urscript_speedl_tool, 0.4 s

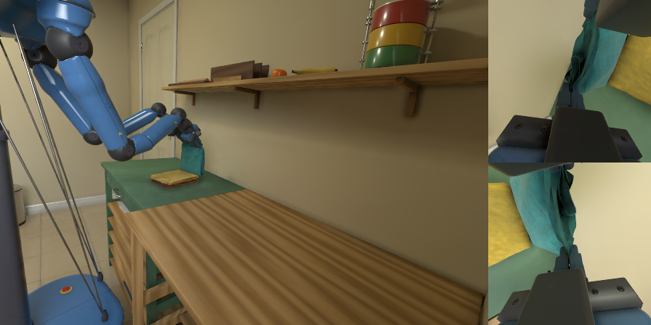R -237 187 1259, 36 70 61, 40 -71 58, 7. L -343 170 1333, 45 71 54, -40 71 -58, 5. Base. Camera 397, 2 21 98, 100 -8 0

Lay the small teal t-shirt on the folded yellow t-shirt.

speedl(in_tool([-0.002, -0.016, 0.012, 0.00, 0.00, 0.00]), a=5) # right
rq_move(240) # right
speedl(in_tool([-0.001, 0.014, 0.010, 0.00, 0.00, 0.00]), a=5) # left
rq_move(243) # left
set_base([0.000, 0.000, 0.000])
